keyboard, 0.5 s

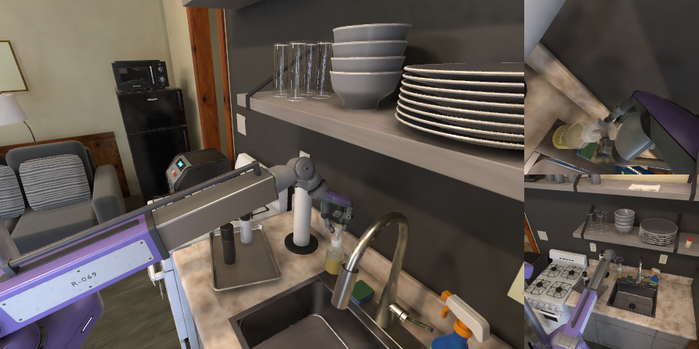R 224 491 662, 11 94 -33, 95 0 31, 21, tips 15 28 121, 24 64 123, 6 64 122, -8 28 67, -16 31 58. Camera 689, -1 42 91, 100 2 0

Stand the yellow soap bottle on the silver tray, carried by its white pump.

> a13 r2 w2 x15 ring 0 1 -1
